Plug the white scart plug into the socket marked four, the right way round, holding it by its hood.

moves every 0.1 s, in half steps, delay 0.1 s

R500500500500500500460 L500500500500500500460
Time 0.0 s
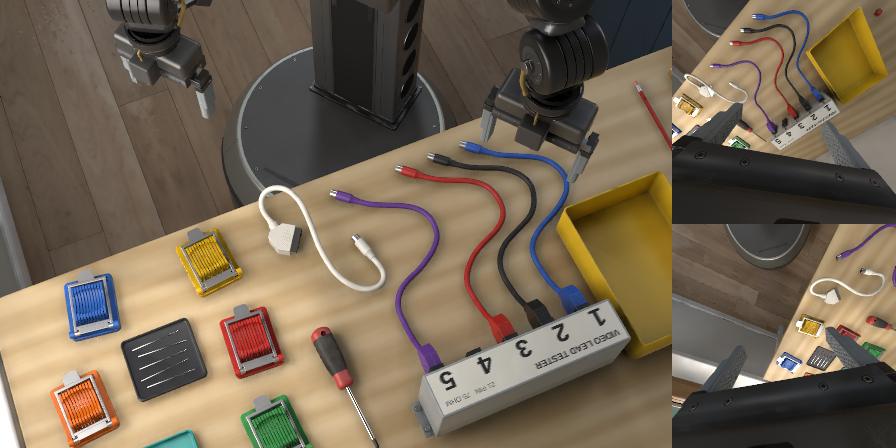C564 R439781438500600500587500450110e418681496 L559764403500600500587500450110e598687453

R504506498500504500460 L496500502500500502460
R510516495500510498460 L490500501500502502460
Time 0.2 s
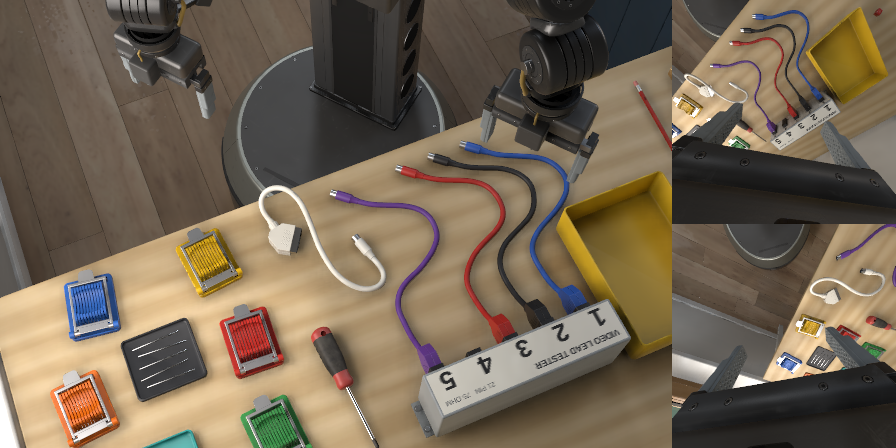C564 R440781438500600500587500450103e418681496 L559764403500600500587500450105e598687453

R521536486502524494464 L476502500500504506460
R534558477505538492500 L464504501501508510460
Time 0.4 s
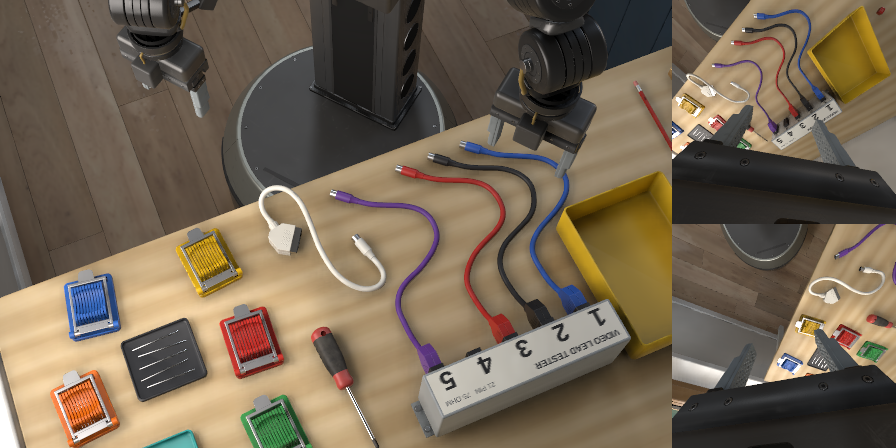C564 R440782438500600500585500448082e418682495 L559764403499600500586501450083e598687453

R545578465505548490500e485572431 L448506502501510516463
R553588462505554488500e484588425 L436508501501514518500
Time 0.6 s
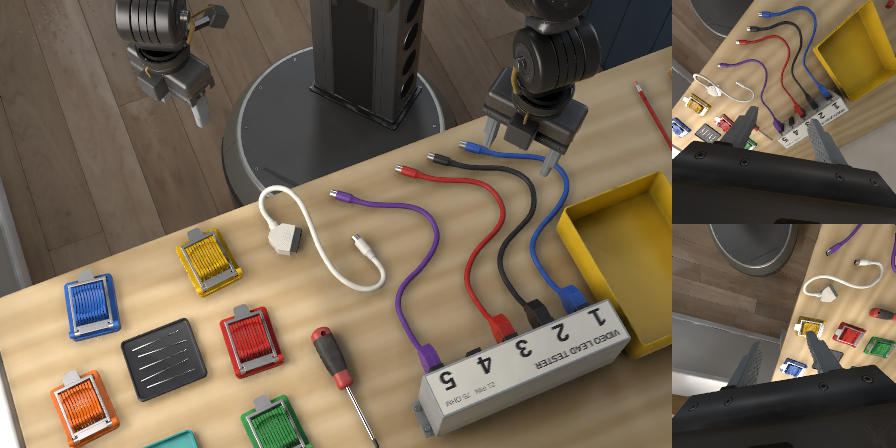C564 R443786436503600501579499438060e417686490 L556765403496600500585503448070e599688452

R555592460505558488500e482596426 L426510502500514522500
R557592462505558488500e485604429 L417508504500516524500
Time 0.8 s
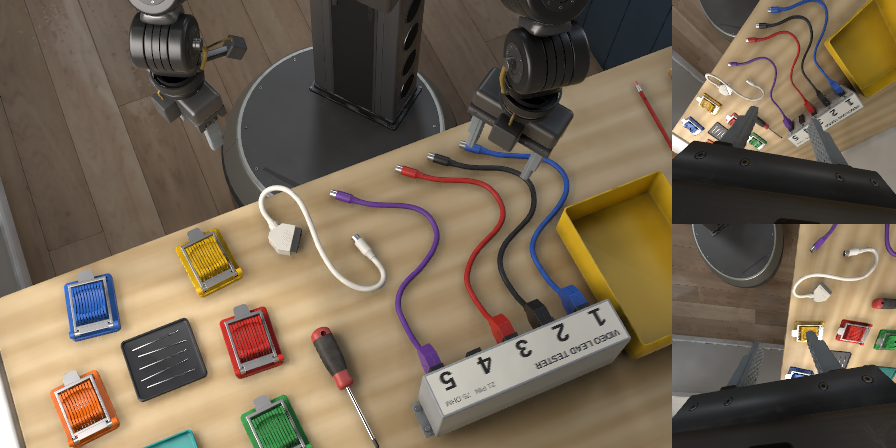C564 R449797431508600503563497423060e416694483 L548766403489599501582509443066e599689450

R557592460505558488500e491606435 L415508504502516524500
R557592460505558488500 L415508504502516524500
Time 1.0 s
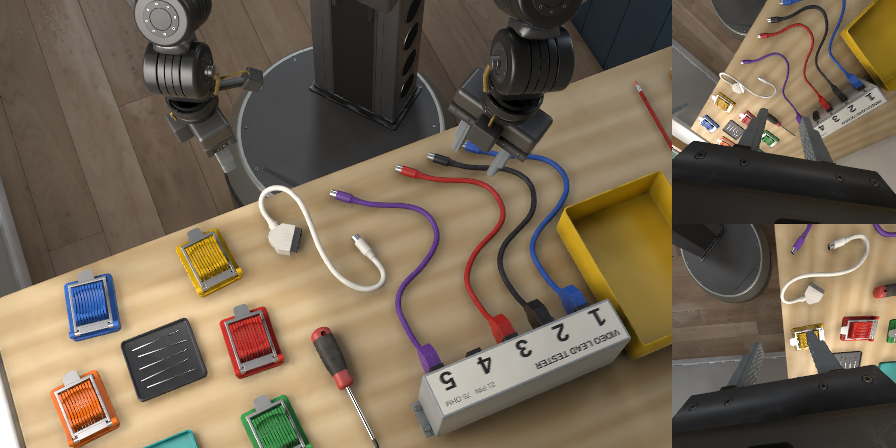C564 R455806428512599503547497412060e415704476 L540766404482598501578515439037e600691448

R555592460505558488500 L417508504502516524500
R555592460505560488500 L419508504500516524500
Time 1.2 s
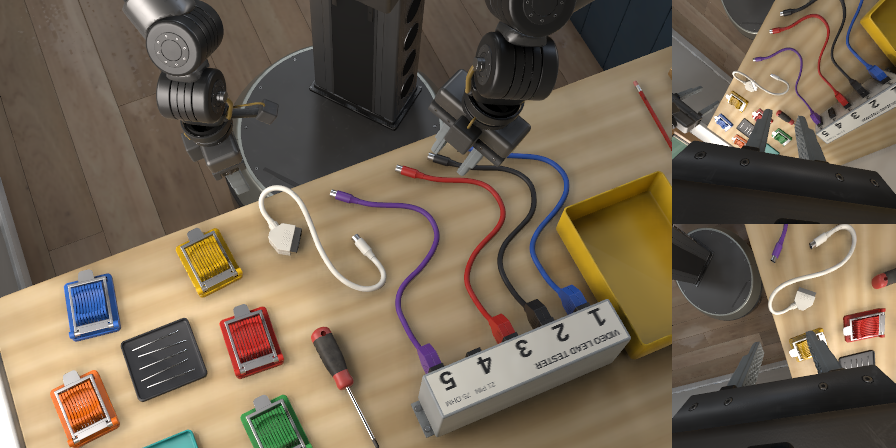C564 R460814424516599502530497404060e414714471 L532767404475597503573521435033e600693445

R553588460505558488500 L429506505500514522500
R551582462503554488500 L442504504500512520500
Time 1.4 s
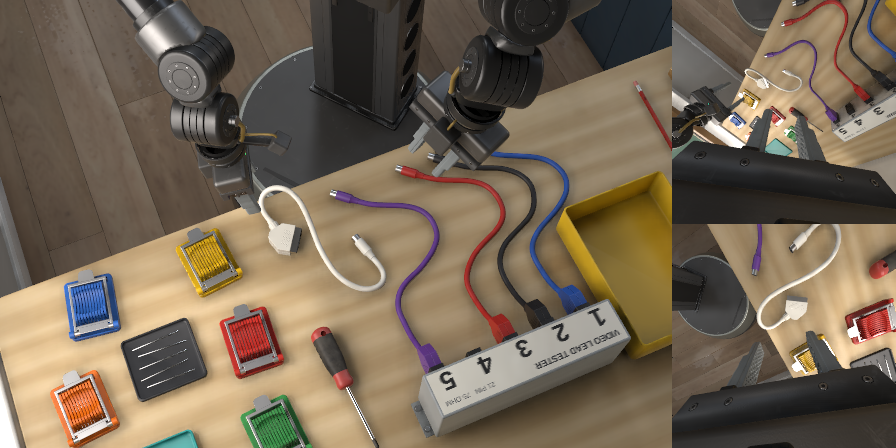C564 R464821421519598501515498401060e416723467 L527768404470595505569526433033e599695441

R540566469503542490500 L456502503501510516500
R530546478500530494500 L470502502499506510500
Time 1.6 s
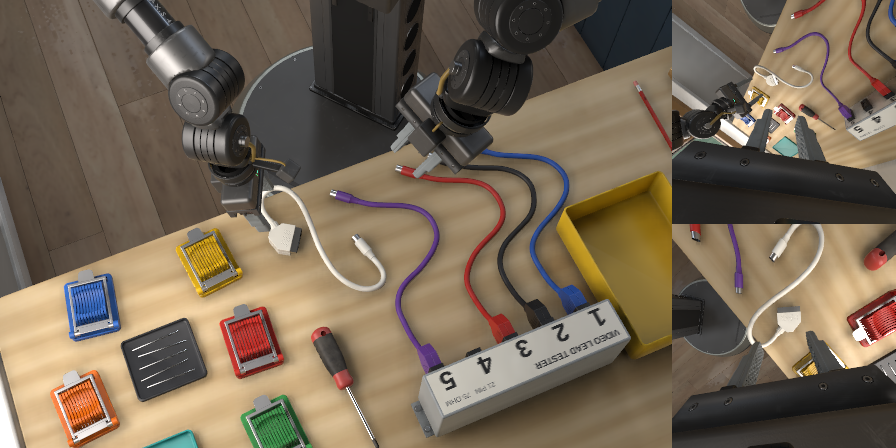C564 R470831416523597499493500400060e418733464 L520769404463593507564531429033e599697439

R515524487500516498500 L482500501
R506510494498508500500 L492500501
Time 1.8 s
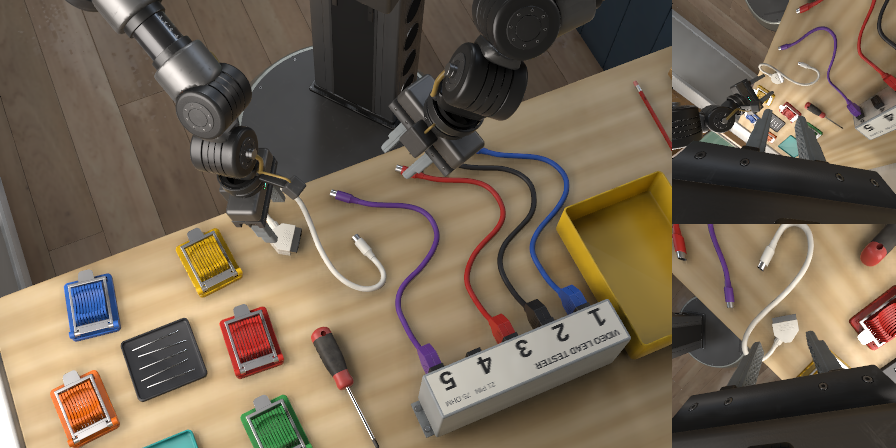C564 R472834415525597498485502401060e420738462 L518769404461592507562532428033e599698438

L498500502500500502500
hold
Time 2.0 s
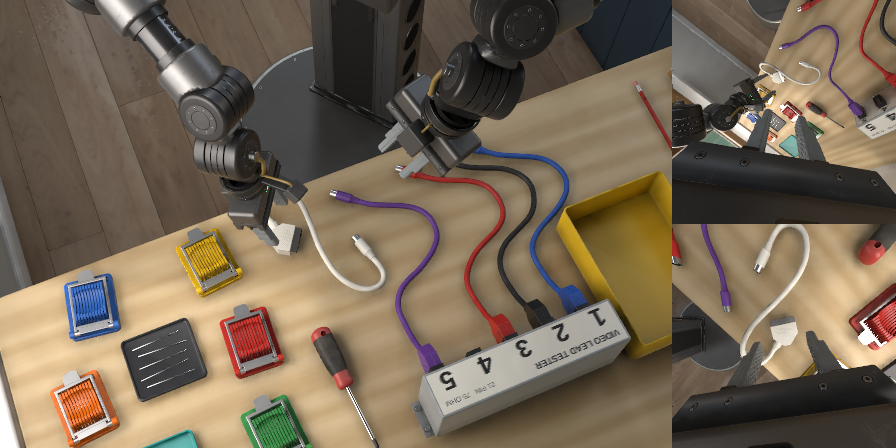C564 R473836414525597496482501402060e420740462 L517769404460591507562532428033e598698437

R500500500
hold
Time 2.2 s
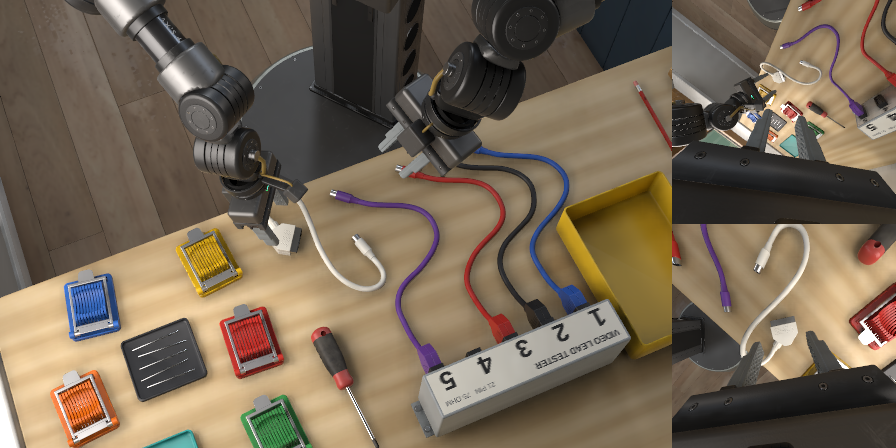C564 R473836414525597496482501402060e420740462 L517769405460591507561533428033e599699437

hold
R502512500
R506526500498500504500e502528496
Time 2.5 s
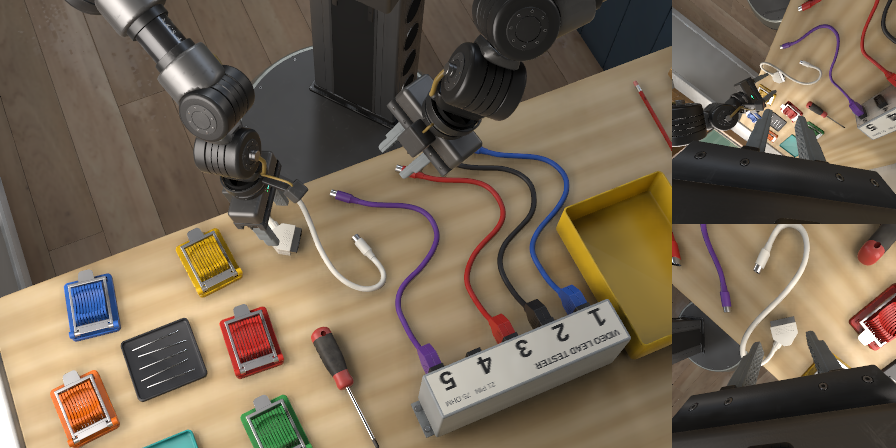C564 R473836414525597496482501402060e420740462 L517769404459591507561533428033e599699437

R512548501e513550493
R516562499496500504500e515564493
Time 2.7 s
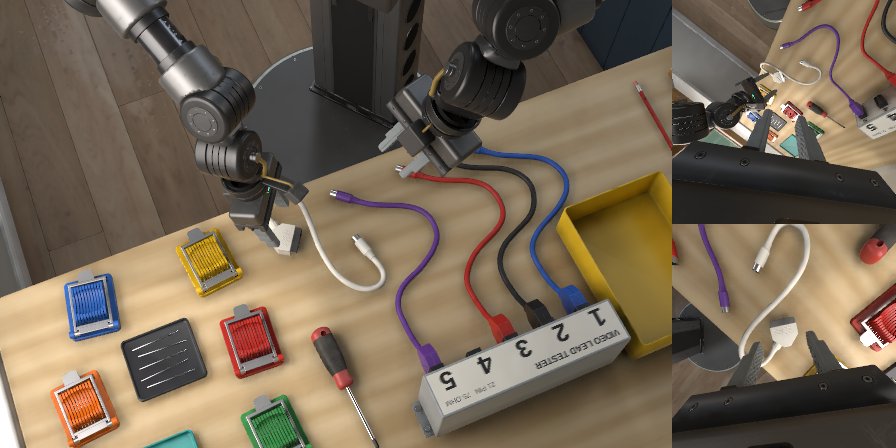C564 R473837414525597496482501402060e421742461 L517769405459591507561533428033e599699437

R516564497e518562495
R512556497498500502500e519552493
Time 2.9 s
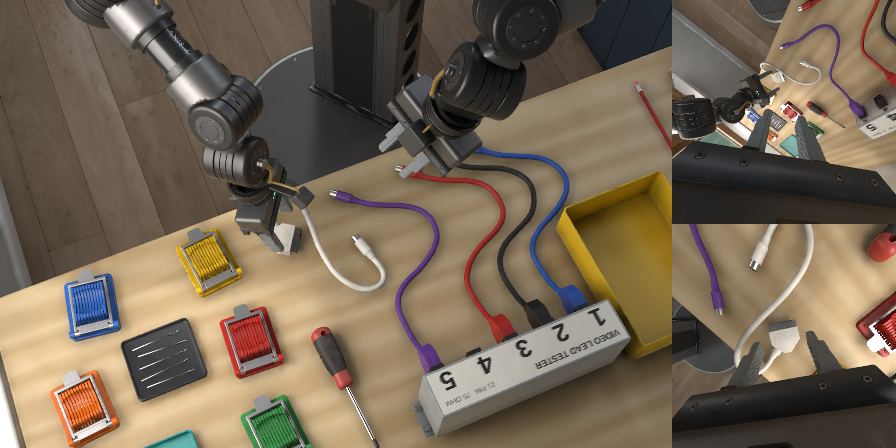C564 R475843414523597495482499402060e422748461 L517769404459591507561533428033e599699437

R508538499e514536497
R506526500e508528499
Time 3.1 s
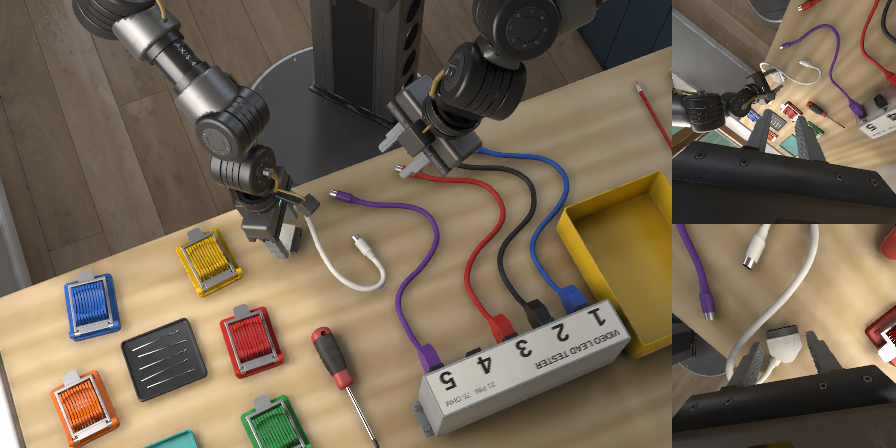C564 R476849414522597494482498402060e424753460 L517769404459591507561533428033e599698437

hold
hold
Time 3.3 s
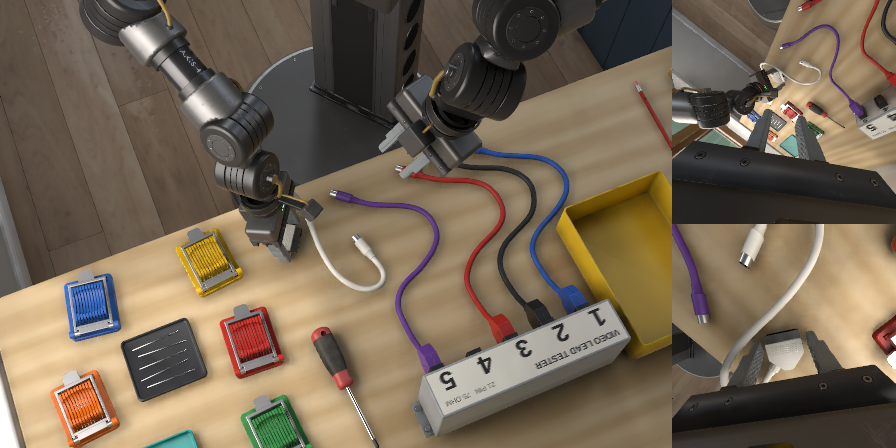C564 R477852414522597494482498402060e425756460 L517769404459591507561533428033e599699437

hold
R500500500500500500460
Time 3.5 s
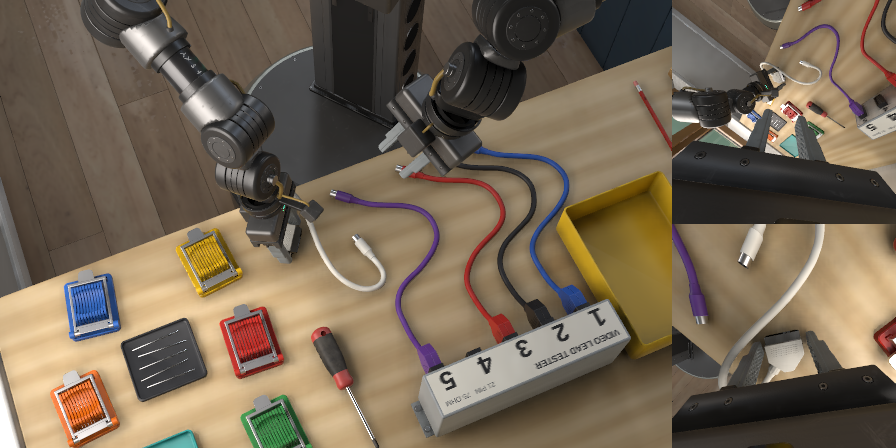C564 R477852414522597494482498402060e425756460 L517769405459591507561533428033e599699437

R500500500500500500460
R500502500500500500460
R500502500500500500460
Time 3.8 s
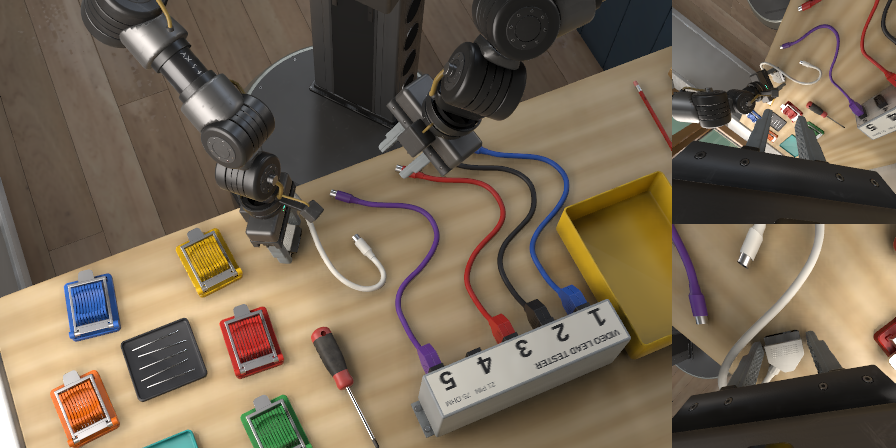C564 R477852414522597494482498402057e425756460 L517769404459591507561533428033e599699437

R500502500500500500490
R500502500500500500490
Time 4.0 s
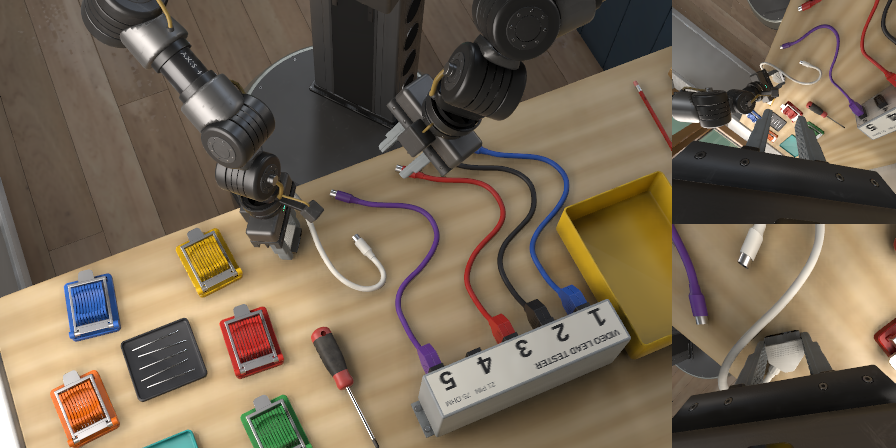C564 R477852414522597494482498402046e425756460 L517769405459591507561533428033e599699437

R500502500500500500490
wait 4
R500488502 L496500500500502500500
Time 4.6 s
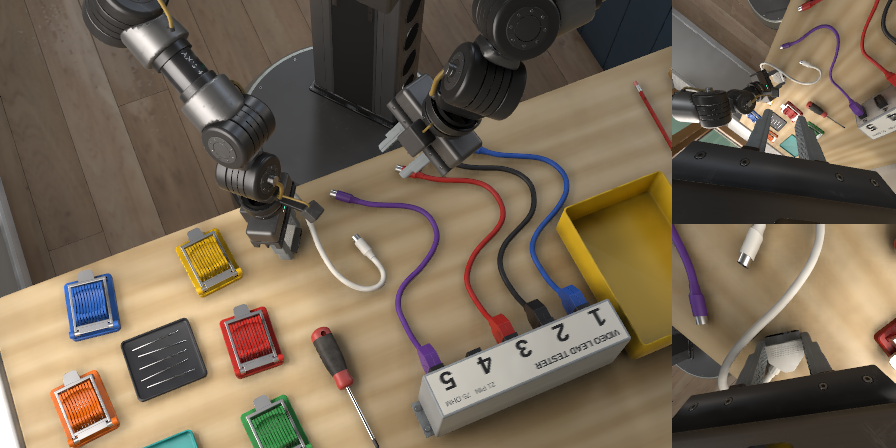C564 R477852414522597494482498402046e425757460 L517769405459591507561533428033e599699437

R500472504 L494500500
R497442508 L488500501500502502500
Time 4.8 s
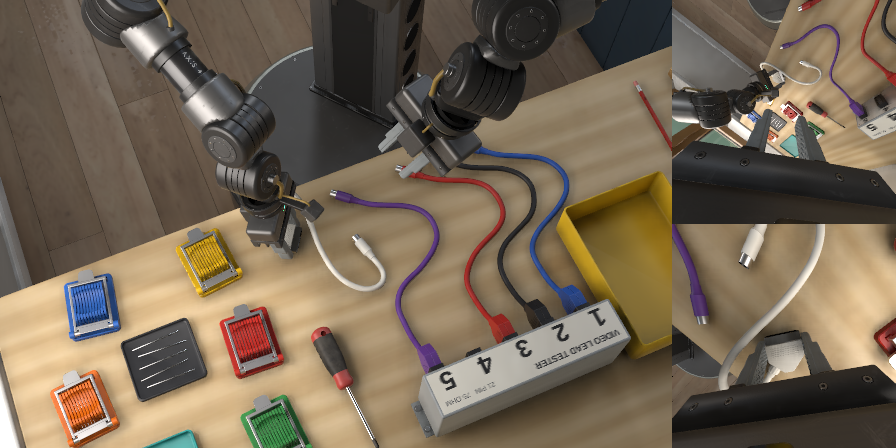C564 R477851414522597494482498402046e425756460 L516769404459591507561533428033e599699437

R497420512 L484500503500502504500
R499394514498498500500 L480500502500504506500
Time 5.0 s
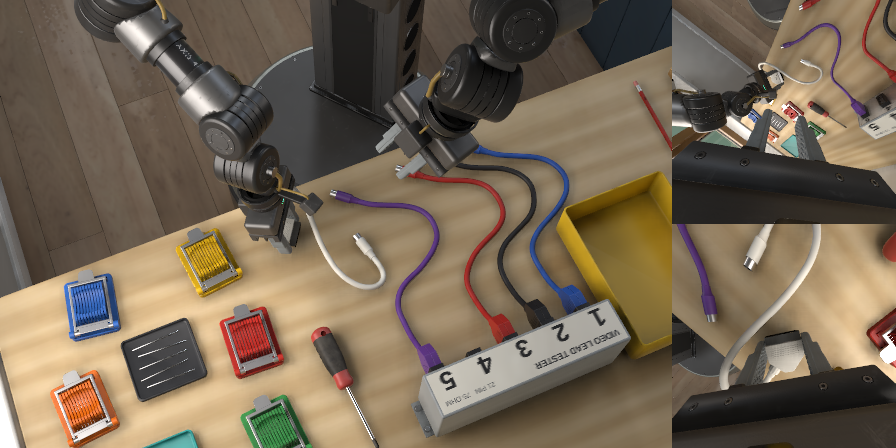C564 R477846414522597494482498402047e424753460 L515769404459591508560533427033e598699437

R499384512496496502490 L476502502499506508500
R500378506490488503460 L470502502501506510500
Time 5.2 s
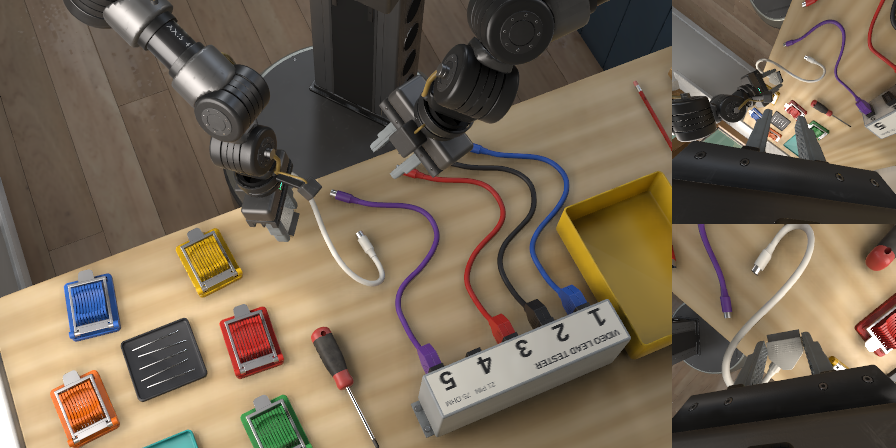C564 R477835416522597493483497402049e421746461 L513769405457590508559534427033e598699436

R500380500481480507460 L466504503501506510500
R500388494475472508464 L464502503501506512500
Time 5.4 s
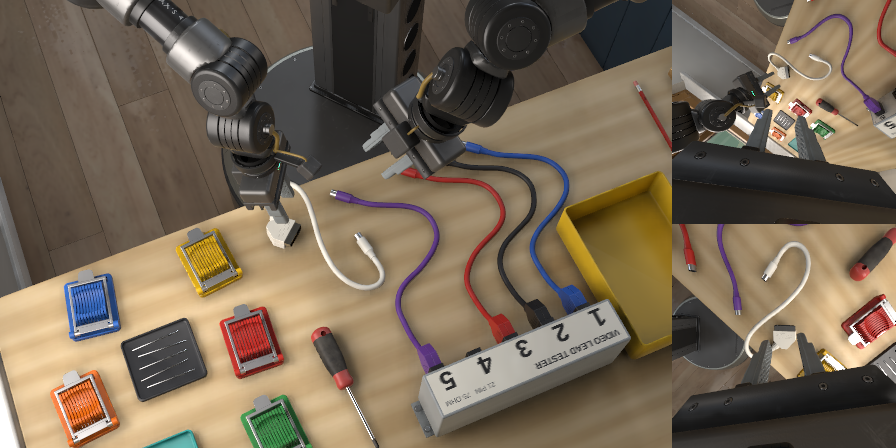C564 R477824416521597490487493401036e419737462 L510769405455589509556537426033e597700435

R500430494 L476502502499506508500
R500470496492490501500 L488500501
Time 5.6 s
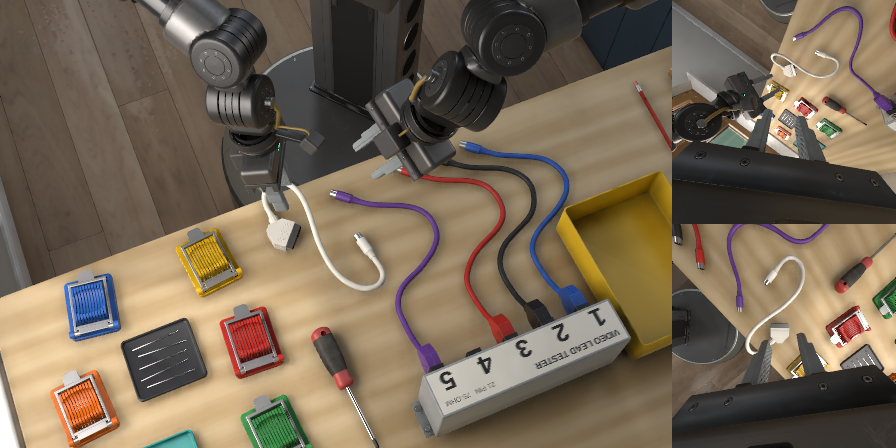C564 R477814416519597483496484401036e418728465 L507770405452587511553539424033e596700433

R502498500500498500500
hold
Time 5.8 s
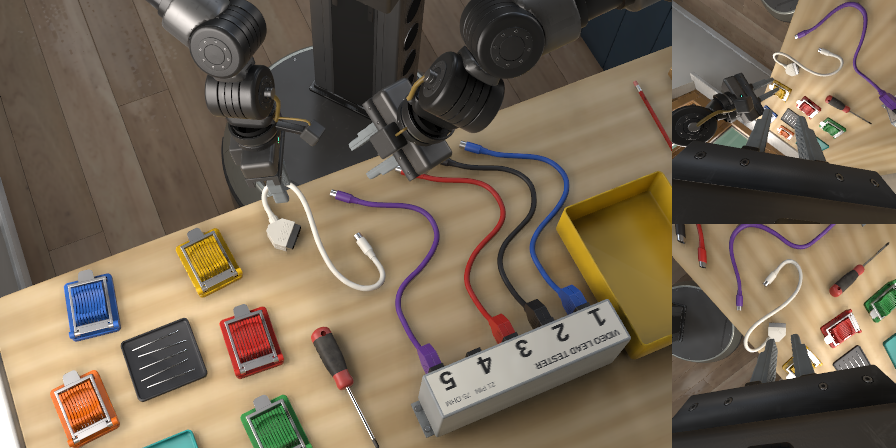C564 R477812415520596483498483402014e418725466 L506770405451587511552539424033e596701432

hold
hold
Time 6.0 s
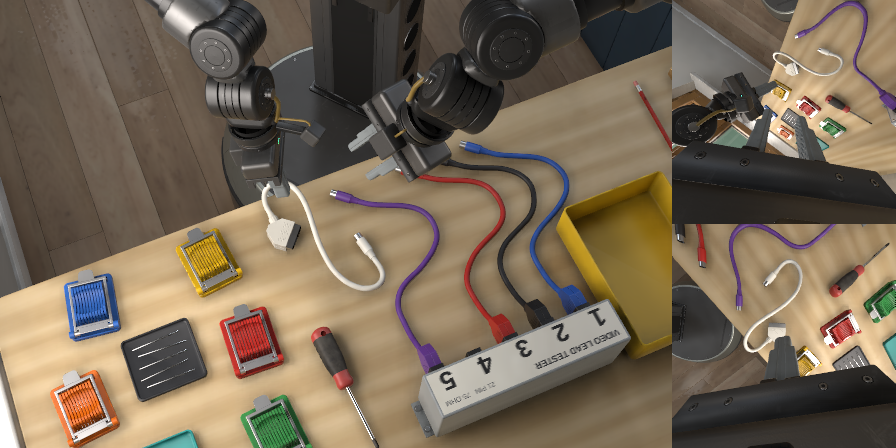C564 R477812415519597483498483401000e418725466 L506770405451587511552539424033e596701432

R498514502502504498540
R494534502506512496540
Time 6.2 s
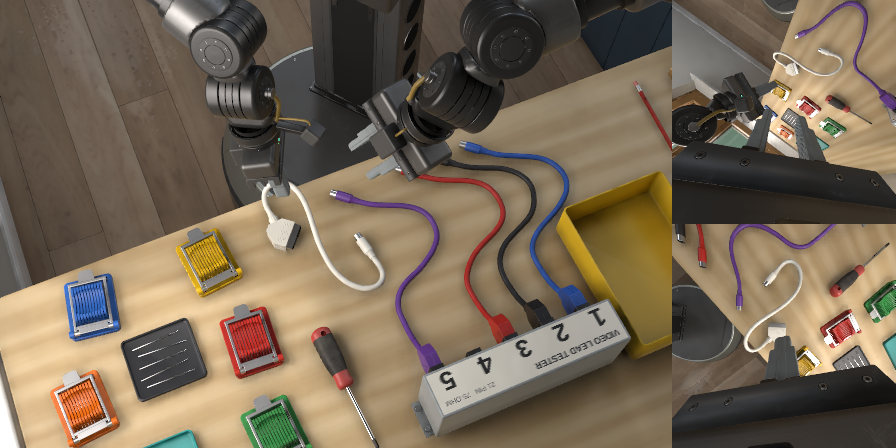C564 R477812415519597483498483401000e418725466 L506770405451587511552539424033e596701432

R488564503512520495540
R484586503515528493540
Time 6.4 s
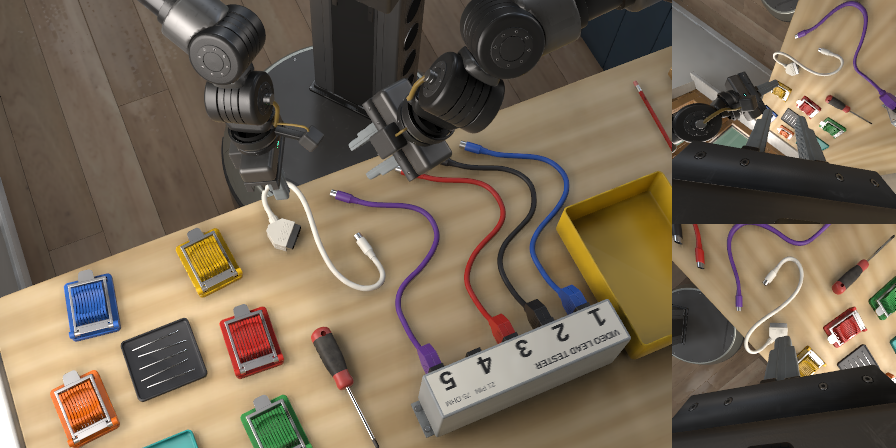C564 R476816416520597484493485401004e418727465 L506770405451587511552539424033e596701432

R484602505517532493540
R486606505517532493536
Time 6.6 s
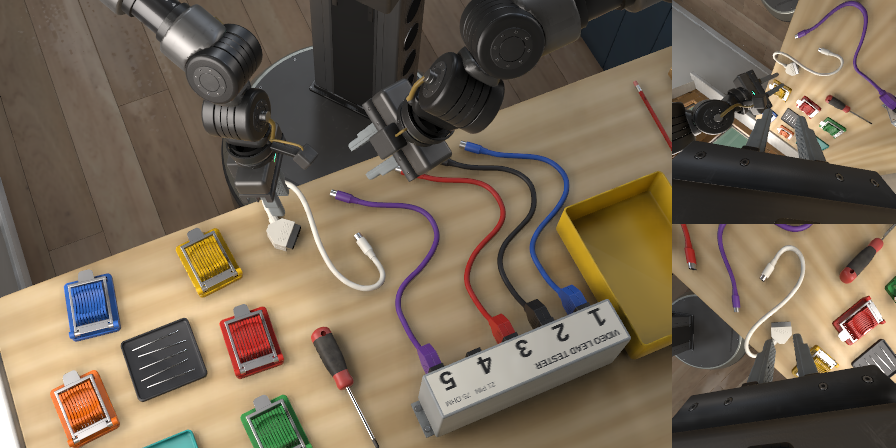C564 R475825416521597488484491402033e417733464 L506770405451587511552539424033e596701432

R496604502513524493500
R504598498508516495500
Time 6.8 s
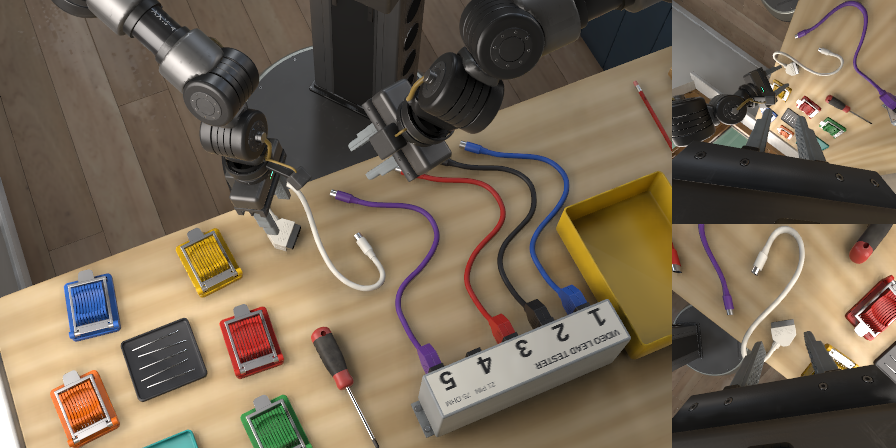C564 R473835416522597491473497404061e416742462 L506770405451587511552539424033e596701432

R510584497504508498500
R512566497
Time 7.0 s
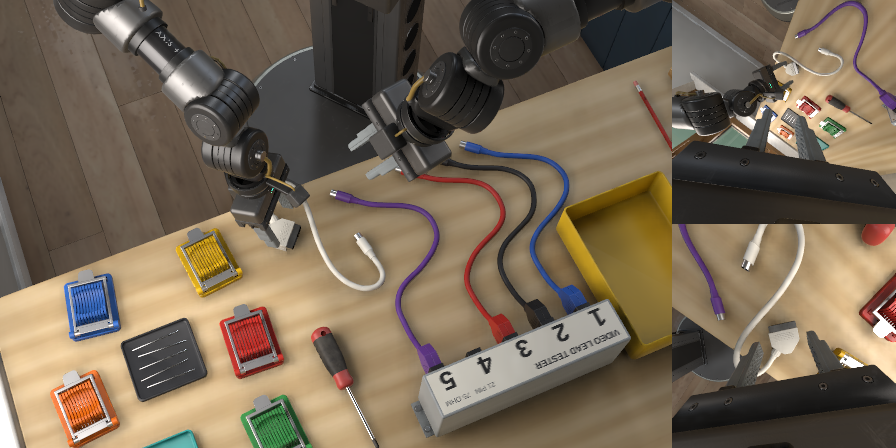C564 R474844416523597493469500405062e417749461 L506770405451587511552539424033e596701432

R510544497
R506526498
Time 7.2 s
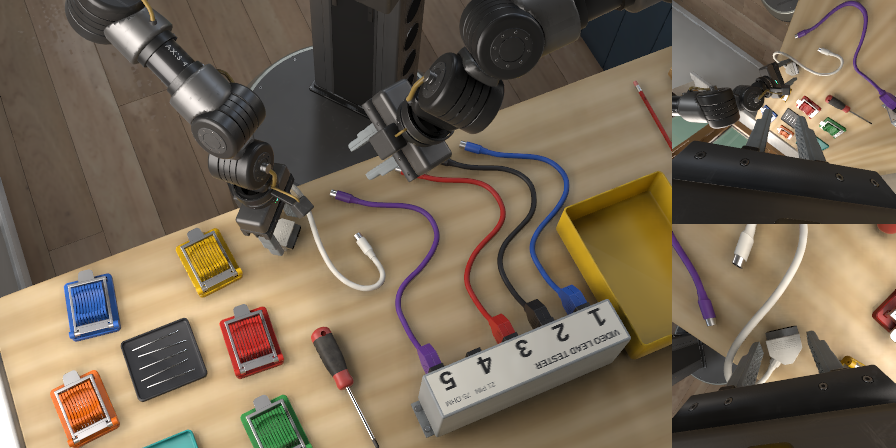C564 R475849416523597493469500405062e420755461 L506770405451587511552539424033e596701432

R502512500
hold
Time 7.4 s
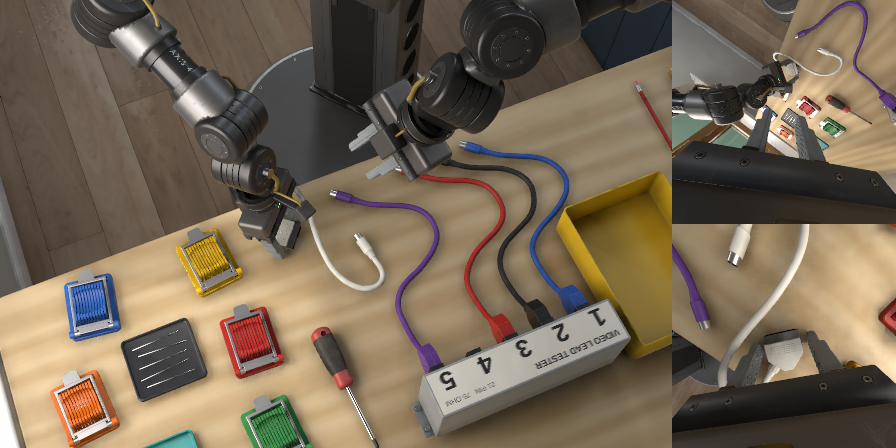C564 R476852415523597493469500405062e421757461 L506770405451587511552539424033e596701432

R500500500
R500500500500500500460
R500500500500500500460
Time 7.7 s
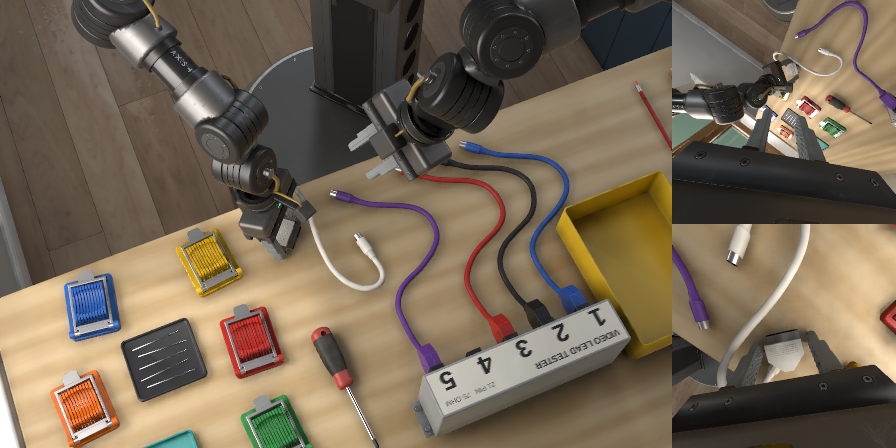C564 R476852415523597492469500405062e421757461 L506770405451587511552539424033e596701432

R500502500500500500460
R500500500500500500460
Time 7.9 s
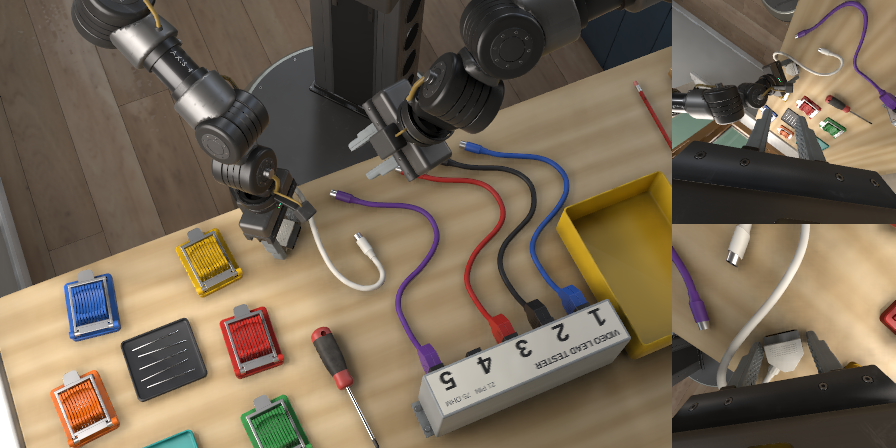C564 R476852415523597492469500405061e421757461 L506770405451587511552539424033e596701432

R500500500500500500490
R500500500500500500490
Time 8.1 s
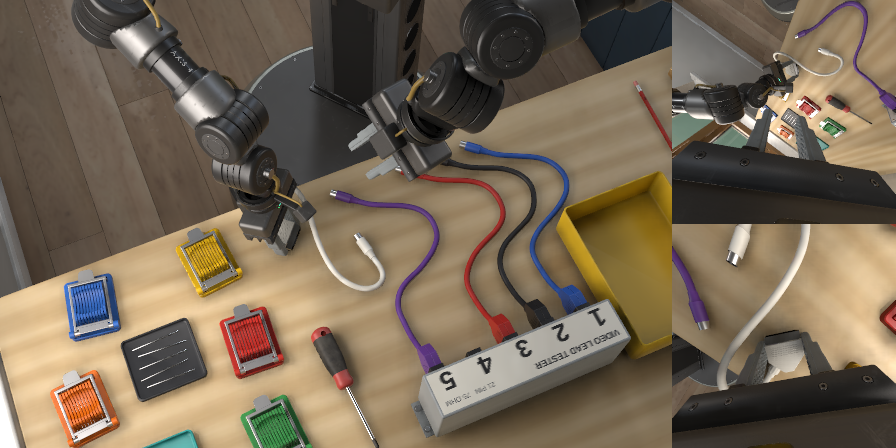C564 R476852415523597493469500405046e421757461 L506770405451587511552539424033e596701432

R500500500500500500490
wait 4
R500488500 L498500500
R502474498 L496500500
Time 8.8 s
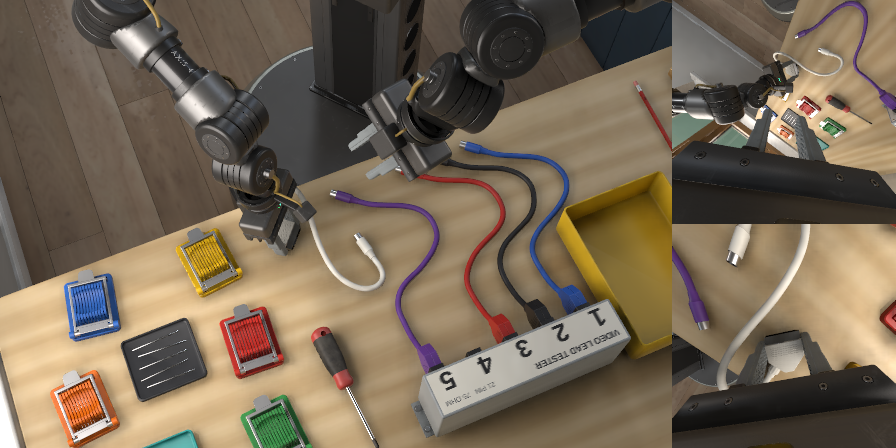C564 R476852415523597493469500405046e421757461 L506770405451587511552539424033e596701432

R504446494 L494500502500502502500
R507424492 L492500501
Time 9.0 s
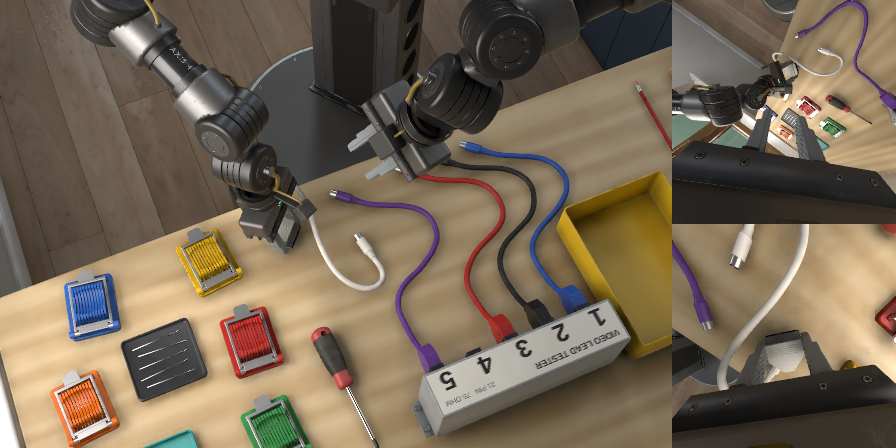C564 R476850415523597493469500405046e421756461 L506770405451587511552539424033e596701432

R507402490498498500500 L488500503500502504500
R507392490498496500500 L486500501500502504500
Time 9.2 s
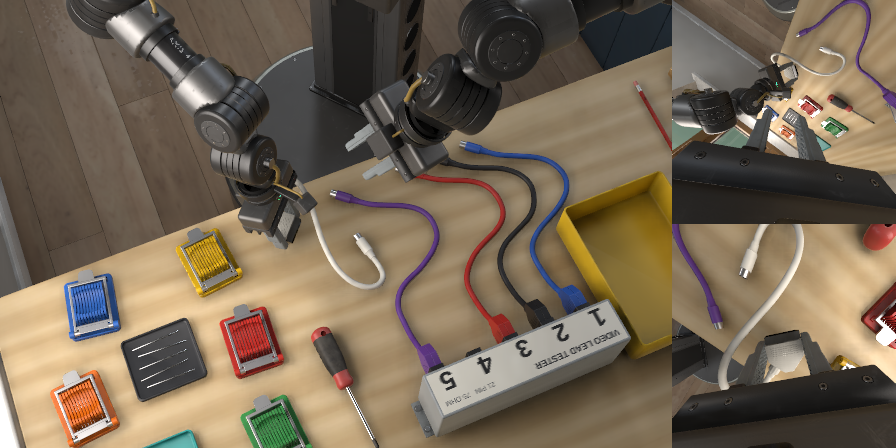C564 R477842414523597492468500405046e421751461 L505770405450586511551539423033e596701432

R505386492492490503500 L482502503500504506500
R502384496485482507500 L480502500502504506500
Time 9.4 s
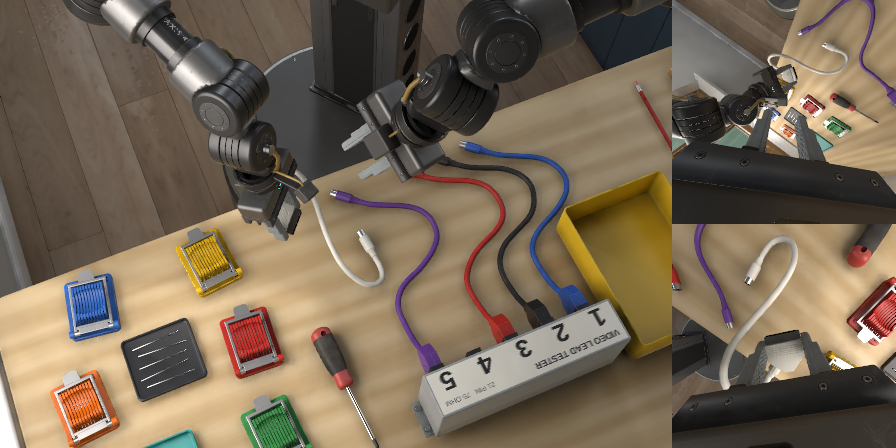C564 R477831413523597491470499405046e421744461 L504770405449585511550540423033e595701431

R498386502475472510500 L478502502502504506500
R494386506469464510500 L476500502499504508500
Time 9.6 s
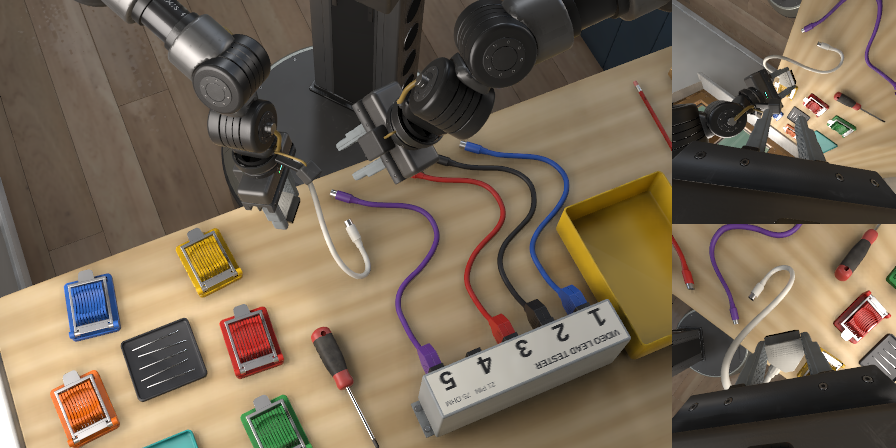C564 R478823413521597488474494403046e420736463 L502770405448584512548541422033e595702430

R491394507465460511500 L472500504499506508500
R492406505463458513500 L468500504499506510500
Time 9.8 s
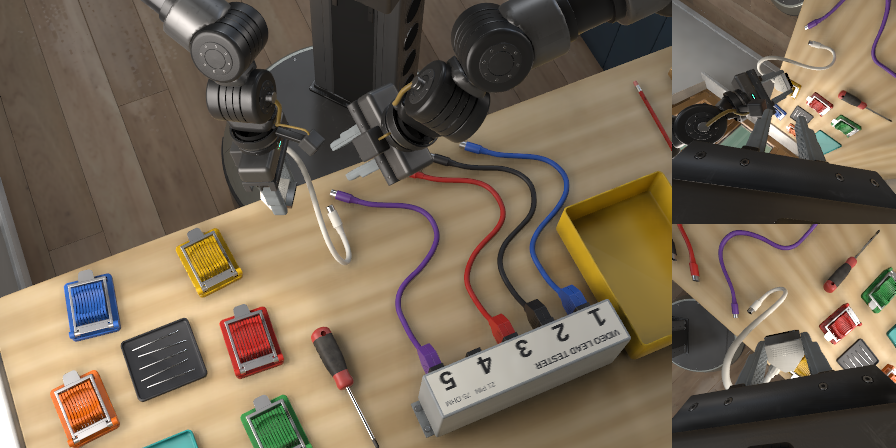C564 R477810413519596479489481402046e418727465 L499770405446583513545542422033e594702429

R496426502463456513500 L466502501501506510500
R498446500463456513500 L466504501501506510500
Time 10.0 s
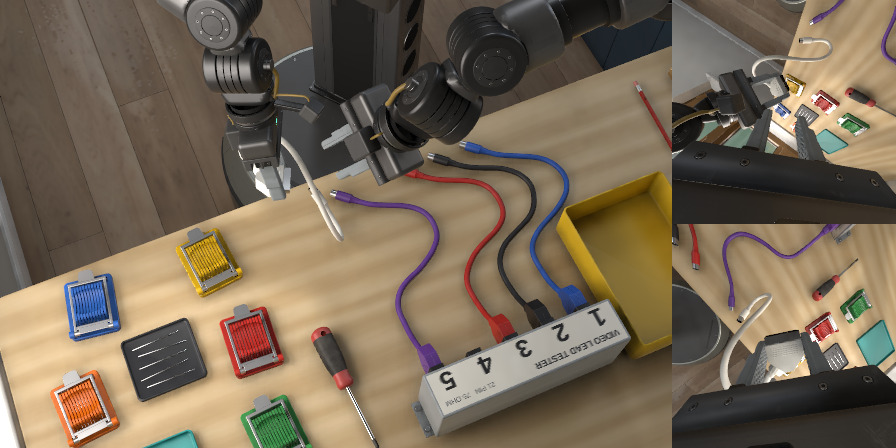C564 R476801414518593470504468405046e416719468 L496771406444581514542544421033e593703428

R500464496463456513500 L466504501501506510500
R500476496463458513500 L466502501499506510500
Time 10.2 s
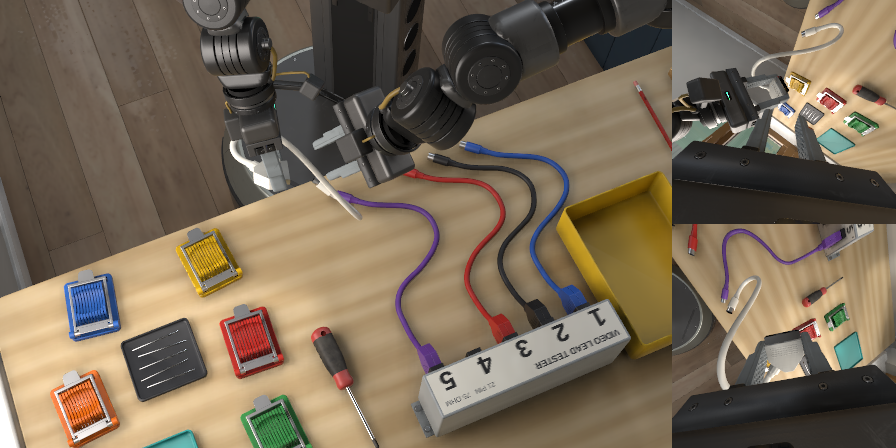C564 R476797414519591463515460410046e413714471 L494771406442580516540545420033e592704426

R500482496463458513500 L470502502499506510500
R502482496463458513500 L474502502499506508500
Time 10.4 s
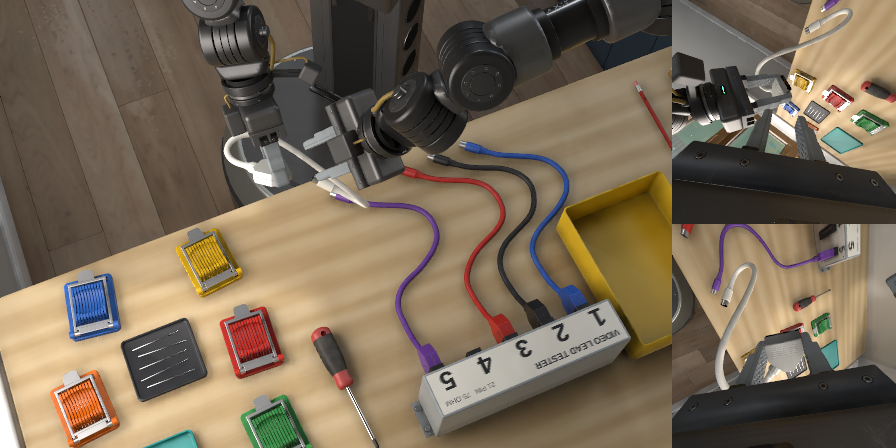C564 R476794413522586453533449421046e411712473 L490771406439578517536546419033e590704425

R502480496463458513500 L476500502499506508500
R502480496463458513500 L478500502500504506500
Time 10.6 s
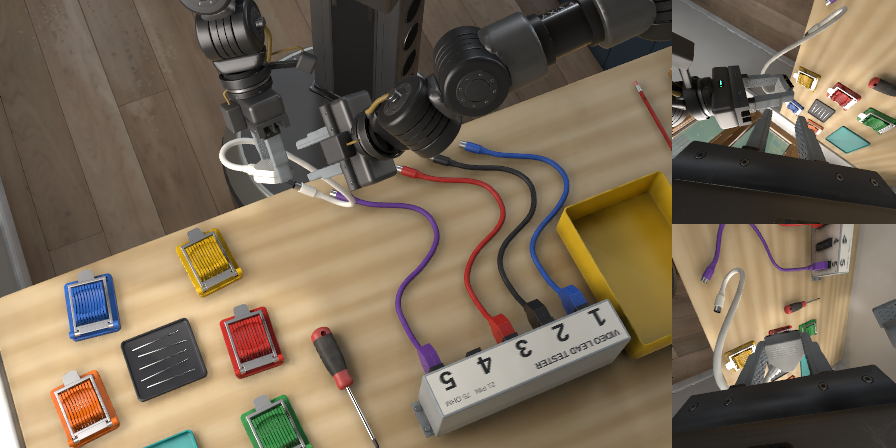C564 R477793413525581446546441433046e409710474 L487771406438576518534547418033e589705423

R502480498463458513500 L480500502500504506500
R502482498463458513500 L484502503502504506500
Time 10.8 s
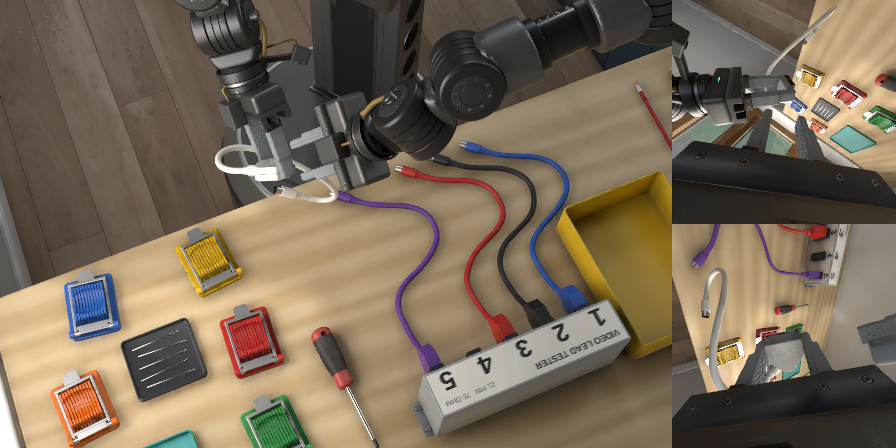C564 R477791412529575440557436448046e406710475 L485771406436575519531548418033e588705422

R502482498467462512500 L486502501
R502484498471466510500 L490500499500502504500
